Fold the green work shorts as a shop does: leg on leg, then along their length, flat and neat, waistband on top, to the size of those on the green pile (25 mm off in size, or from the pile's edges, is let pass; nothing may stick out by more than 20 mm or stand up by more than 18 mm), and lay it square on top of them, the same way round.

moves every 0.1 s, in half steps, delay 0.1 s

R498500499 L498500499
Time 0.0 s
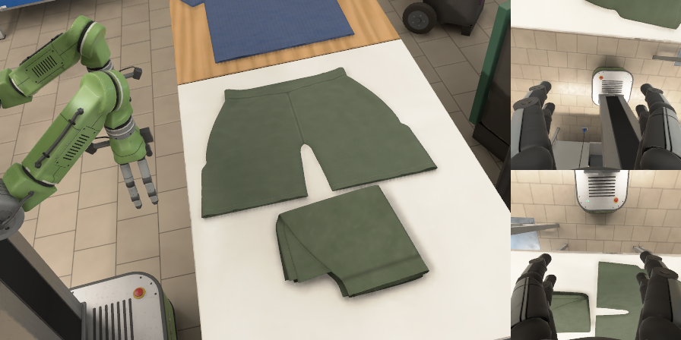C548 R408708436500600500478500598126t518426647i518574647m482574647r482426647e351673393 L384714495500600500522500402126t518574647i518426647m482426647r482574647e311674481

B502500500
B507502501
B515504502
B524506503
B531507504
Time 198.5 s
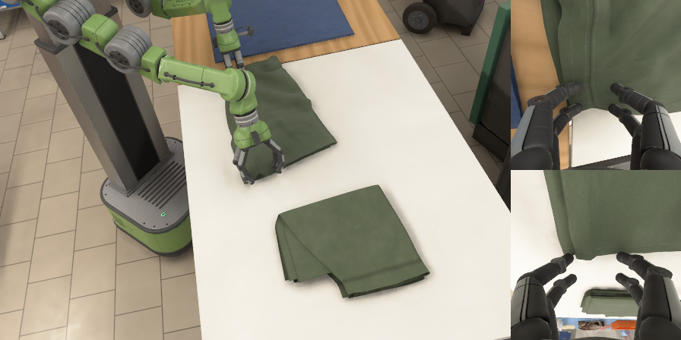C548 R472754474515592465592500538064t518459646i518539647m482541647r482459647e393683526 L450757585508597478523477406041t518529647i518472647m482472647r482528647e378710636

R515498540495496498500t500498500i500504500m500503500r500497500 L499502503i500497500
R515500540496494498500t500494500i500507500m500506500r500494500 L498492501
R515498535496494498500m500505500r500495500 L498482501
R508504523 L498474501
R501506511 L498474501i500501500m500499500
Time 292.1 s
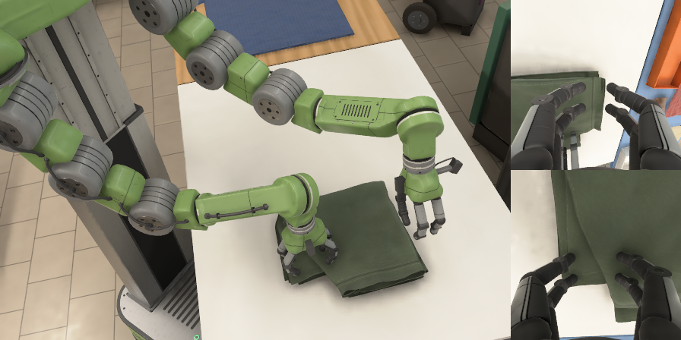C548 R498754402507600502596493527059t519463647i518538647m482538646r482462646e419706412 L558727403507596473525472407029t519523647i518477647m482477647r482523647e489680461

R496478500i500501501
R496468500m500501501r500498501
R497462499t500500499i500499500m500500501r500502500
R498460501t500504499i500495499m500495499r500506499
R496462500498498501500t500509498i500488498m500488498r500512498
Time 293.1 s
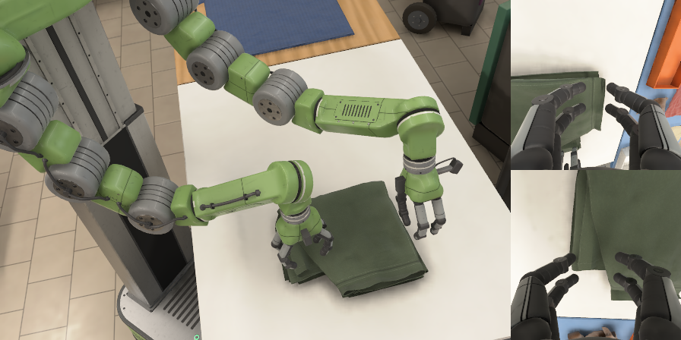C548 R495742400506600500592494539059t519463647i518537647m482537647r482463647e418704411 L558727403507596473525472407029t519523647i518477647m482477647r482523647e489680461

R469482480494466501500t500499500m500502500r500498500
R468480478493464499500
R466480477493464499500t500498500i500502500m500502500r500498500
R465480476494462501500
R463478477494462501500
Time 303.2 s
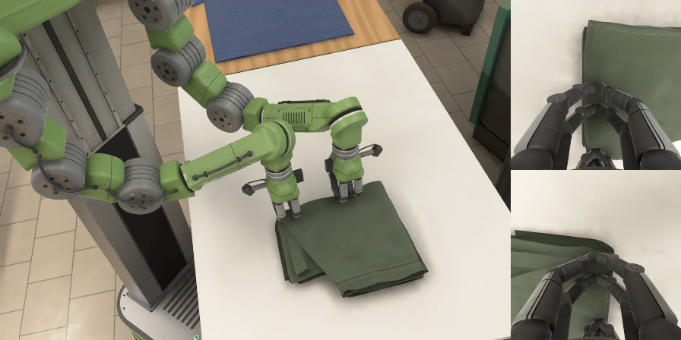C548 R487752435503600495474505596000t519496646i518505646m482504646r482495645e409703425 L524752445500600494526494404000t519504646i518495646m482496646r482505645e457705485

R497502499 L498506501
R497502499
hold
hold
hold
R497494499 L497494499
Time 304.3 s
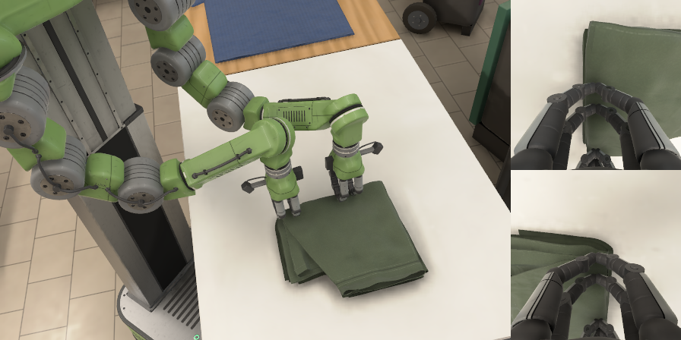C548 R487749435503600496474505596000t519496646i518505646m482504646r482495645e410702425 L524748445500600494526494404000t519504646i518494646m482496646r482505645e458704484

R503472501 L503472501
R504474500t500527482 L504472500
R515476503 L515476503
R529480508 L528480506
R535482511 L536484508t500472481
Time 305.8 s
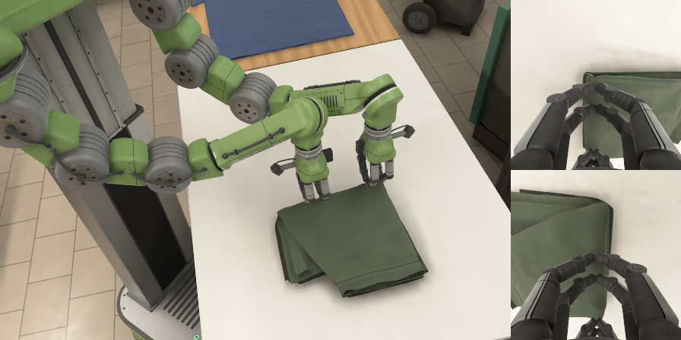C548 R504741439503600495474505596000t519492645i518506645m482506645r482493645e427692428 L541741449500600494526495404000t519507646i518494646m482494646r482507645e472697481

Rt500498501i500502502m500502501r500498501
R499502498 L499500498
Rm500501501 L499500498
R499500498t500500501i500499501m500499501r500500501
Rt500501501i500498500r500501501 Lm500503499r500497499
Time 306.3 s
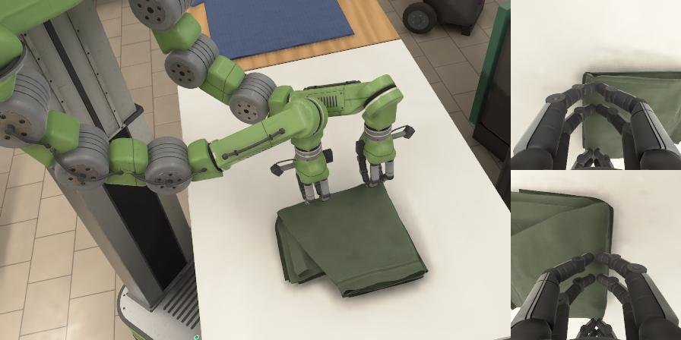C548 R504742439503600496474505596002t519490646i518508647m482508647r482491646e427692428 L542742449500600494526495404000t518507646i518494646m482494646r482507645e472697481

Rt500502500m500498500r500502500
Rt500503500i500498500m500498500r500503500
R496502502t500506497i500490495m500490495r500509495 L496502502
R496510502t500516491i500474485m500475485r500525486 L495510503
R495516503t500519488i500470480m500471480r500529481 L493516504
R495518503t500512494i500480489m500481489r500519490 L491518505
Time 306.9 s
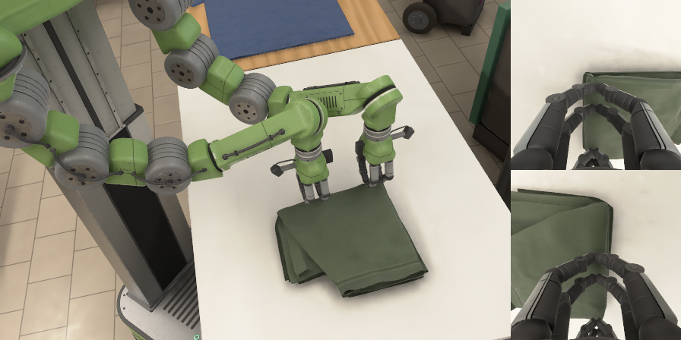C548 R504743439503600495474505596000t519494645i518504646m482505646r482494645e426693428 L541743449500600494526495404000t518507646i518494646m482494646r482507645e471698482

R494516505t500504498i500491496m500491496r500508496 L494516505
R496514502t500499500i500498499m500498499r500501499 L495514503
R496512500m500498499r500501499 L496512502
R497512499t500500499m500498499 L496512500t500496499m500504499r500496499
R498510501t500511494i500483490m500483490r500517491 L496512502t500486493i500518490m500518490r500482491
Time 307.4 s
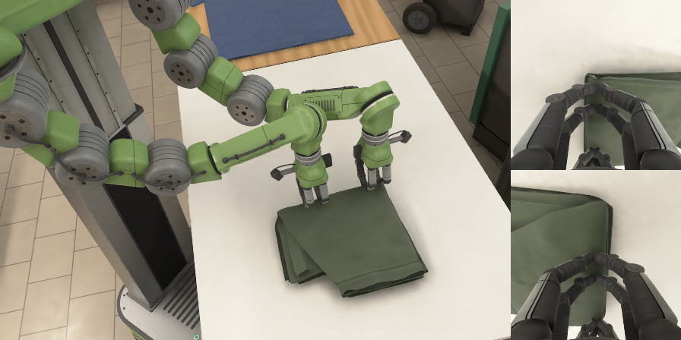C548 R503748440503600495474505596000t519492646i518505646m482506646r482493646e426694429 L541747450500600494526495404000t518507646i518494646m482494646r482507645e470700482

R498510501t500522487i500469479m500469479r500531480 L498510501t500475486i500532479m500532479r500468480
R497512499t500527483i500464472m500464472r500537473 L498510501t500471481i500538471m500538471r500462472
R496512500i500464472m500464473 L496510500t500472482m500537472r500463473
R496510500 L496510500i500539472
R497508499 L497508499
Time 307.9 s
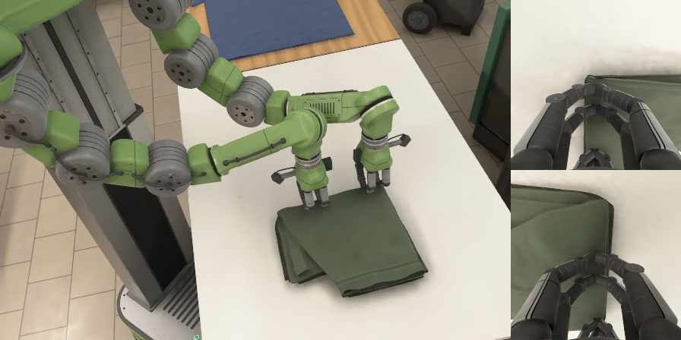C548 R504751440503600495474505596000t519494644i518503645m482504644r482495644e426695429 L541750450500600494526495404000t519504645i518494645m482496645r482505645e470701483

R497506499m500463473 L498506501t500472482
R497506499i500463472 L498506501
R497506499t500526484r500537474 L498506501i500540471m500538472r500463473
R497506499 L497504499
R497506499 L497502499t500472482
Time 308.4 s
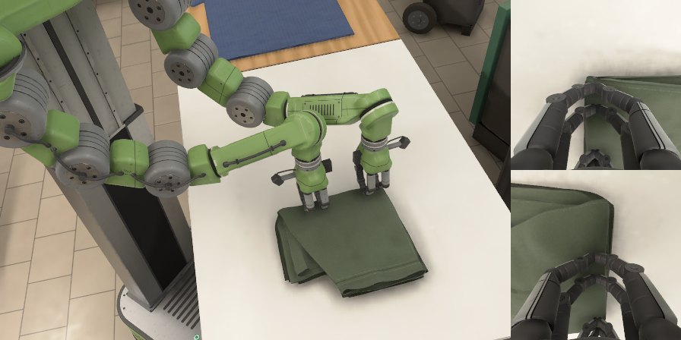C548 R504752440503600496474505596000t519494644i518503645m482504645r482495645e426695429 L541752450500600494526495404000t519503645i518494646m482496645r482505645e470701483

hold
hold
hold
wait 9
R496500500
R496494500 L497494499
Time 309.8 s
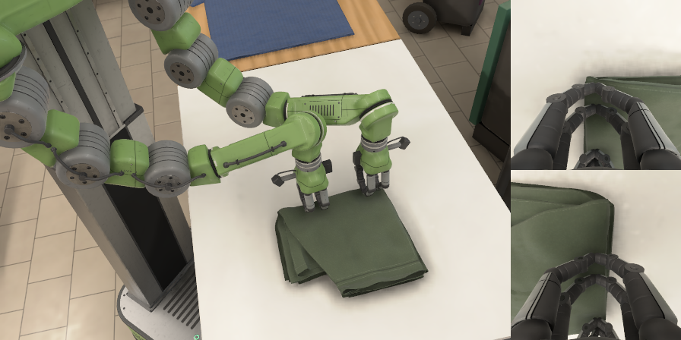C548 R504752440503600496474505596000t519494644i518503645m482504645r482495645e425695429 L541753450500600494526495404000t519503646i518494646m482496645r482505645e470701483

R497488499 L497486499
R497484499 L497482499
R497482499 L498480501
R497476499 L498476501
R496470497 L497470499
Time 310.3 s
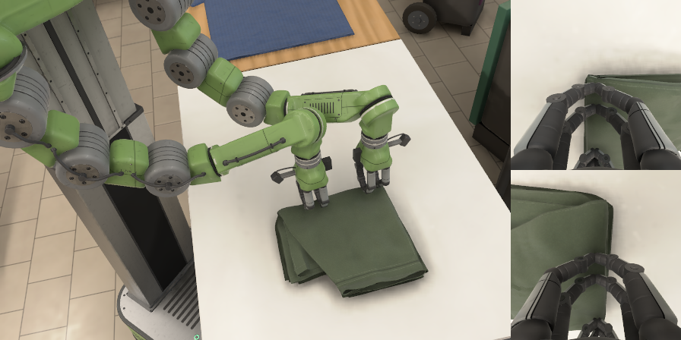C548 R503749440503600496474505596000t519494644i518504645m482504645r482495645e426694429 L541749450500600494526495404000t519503646i518494646m482496645r482505645e470700483

R496468497 L497468499
R494470497t499526485i500463473 L496470500i500540471m500537473r500463474
R489474488t499519490i500471482m500471482r500529482 L495476507t500480487i500532480m500529481r500471482
R483478477500502500500t500505498i500491495m500491495r500510495 L491482514497500499500t500494496i500513493m500511494r500489495
R479480468499504498500t500495501i500506500m500506501r500495501 L490486519t500507501i500496500m500494501r500505501
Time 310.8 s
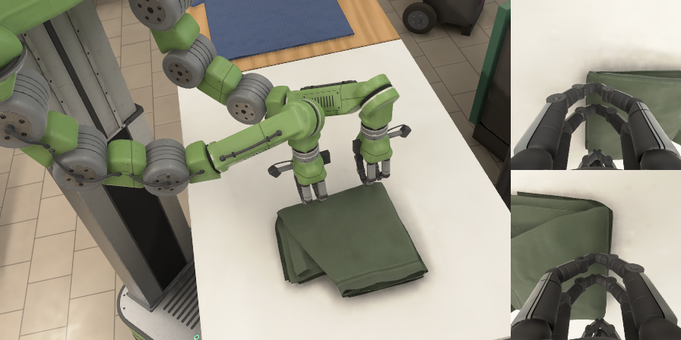C548 R502742438504600496474505596000t518494645i518504646m482504645r482494645e424693427 L540742452500600494526494404000t519504646i518494646m482495645r482505645e470698483

R474482464499506498500t500495501i500507501m500507501r500495501 L487486523496500497500t500505501i500497501m500495502r500504502
R472480460499506498500t500493501i500509501m500509501r500492501 L486484525495500498500t500508501i500492501m500492501r500508501
R471478457499506498500t500496501i500505501m500505501r500495501 L485484528495500498500t500504501i500496501m500496501r500504501
R469478453499506498500t500494501i500507501m500507501r500493501 L486484530495500498500t500507500i500492500m500492500r500508500
R471478452499506498500t500497500i500503500m500503500r500497500 L484484531495500498500t500502500i500498500m500498500r500502500
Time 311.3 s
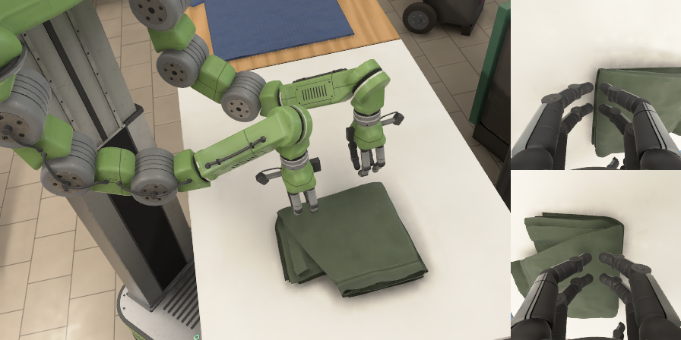C548 R495737427506600495479506598011t518486647i518513647m482514646r482486646e418696423 L537739458502599489526489404010t519513647i518487647m482487647r482513647e466699487

R469480449499506498500t500493500i500507500m500507500r500493500 L485484532495500498500t500506500i500493500m500493500r500506500
R466480448498508496500t500498500i500502500m500502500r500498500 L485484535495500498500t500502500i500498500m500498500r500502500
R464480444498508496500t500494500i500507500m500506500r500493500 L485484535495500498500t500507500i500493500m500493500r500507500
R463480443499508498500t500498500i500503500m500503500r500497500 L483484536495500498500t500501500i500498500m500498500r500502500
R464480444499508498500t500493500i500508500m500508500r500492500 L482486534495500498500t500506500i500493500m500493500r500507500
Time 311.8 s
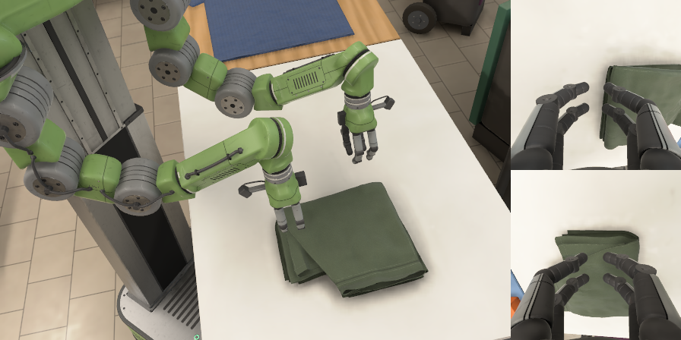C548 R487732414508599494486507599026t518479647i518521647m482521647r482479646e410697418 L534735467504599484526483405024t519520647i518480647m482480647r482520647e461700492

R464482444498508496500t500498500i500502500m500503500r500498500 L483486536495500498500t500502500i500498500m500498500r500502500
R464484444498506496500t500493500i500507500m500507500r500493500 L483486536493500499500t500507500i500493500m500493500r500507500
R463484443499506498500t500498500i500502500m500502500r500498500 L483486536493500499500t500501500i500498500m500498500r500502500
R464486444499508498500t500493500i500507500m500507500r500493500 L482486534494500497500t500506500i500494500m500494500r500507500
R465488446499508498500t500498500i500502500m500502500r500498500 L484488533495500498500t500501500i500498500m500498500r500502500
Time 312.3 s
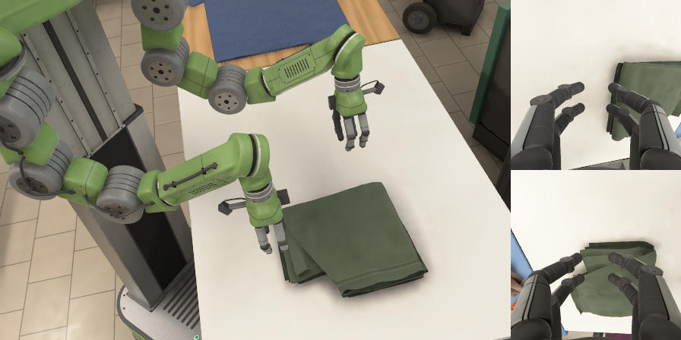C548 R479728399511599493492508599039t518472647i518527647m482527647r482473647e402697414 L530732476505597478526477406035t519525647i518474647m482474647r482526647e455700496

R466488448499508498500t500493500i500507500m500507500r500493500 L485488532495500498500t500507500i500493500m500493500r500507500
R467490450499506498500t500498500i500502500m500502500r500498500 L485490532495500498500t500501500i500498500m500498500r500501500
R469492453498506496500t500493500i500507500m500507500r500493500e477496491 L484492531495500498500t500506500i500494500m500494500r500506500
R471492457498506496500t500498500i500503500m500502500r500498500e478496493 L486492530495502498500t500502500i500498500m500499500r500502500e491498505
R472494460499506498500t500493500i500508500m500507500r500493500 L487492527t500507500i500493500m500493500r500507500
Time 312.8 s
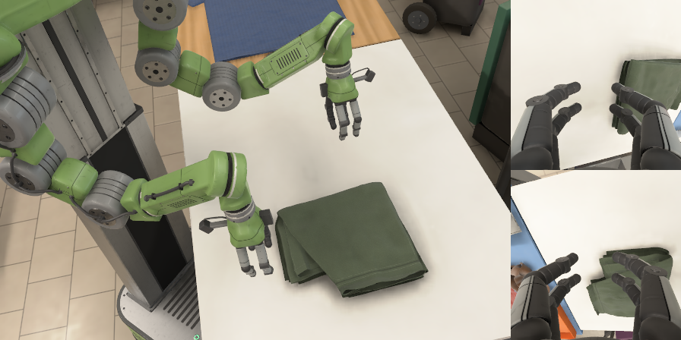C548 R471725387513599492498509600054t518465647i518534647m482534647r482466647e396697412 L527729484507596473525472407048t519532647i518468647m482468647r482532647e451699499

R475498461499506498500t500498500i500503500m500503500r500497500 L488496524496500497500t500501500i500498500m500498500r500502500
R480498465t500494500i500507500m500507500r500492500 L490496519t500506500i500494500m500493500r500506500
R481500472499504498500t500495500m500506500 L490498516497500499500t500508500i500492500m500492500r500508500
R487498484i500505500 L493498513
hold
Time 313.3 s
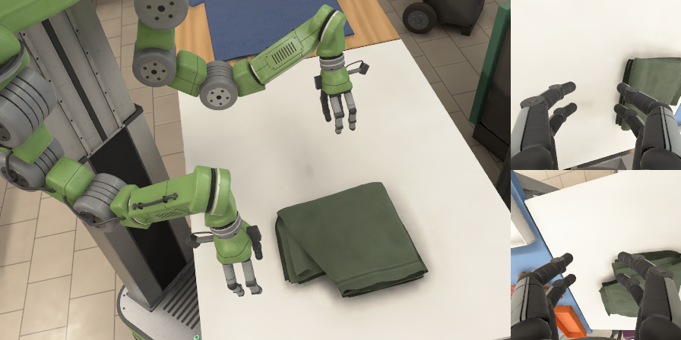C548 R467725379514599491502509600068t518458647i518542647m482542647r482458647e393697410 L525729489508595470524469408066t519541647i518459647m482459647r482541647e449700500

hold
R498500501
hold
hold
L497498499
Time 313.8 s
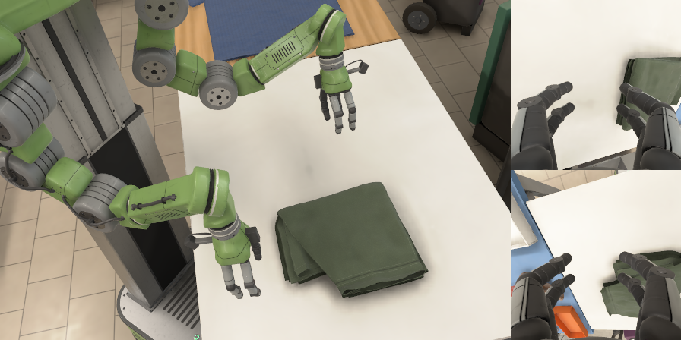C548 R467725379514599491502509600070t518457647i518543647m482543647r482457647e393697410 L525729489508595470524469408069t519543647i518458647m482458647r482542647e449700500

hold
hold
hold
hold
hold
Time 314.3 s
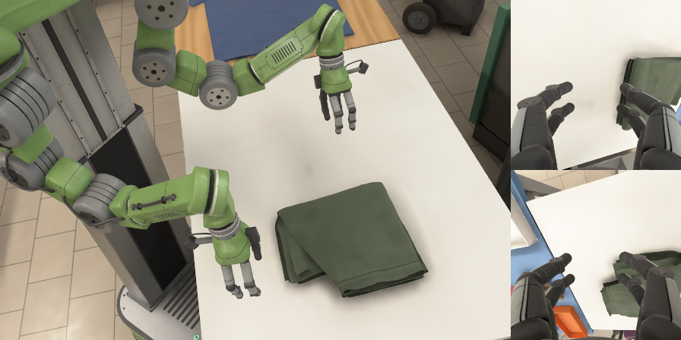C548 R467725379514599491502509600070t518457647i518543647m482543647r482457647e393697410 L525729489508595470524469408069t519543647i518458647m482458647r482542647e449700500

done
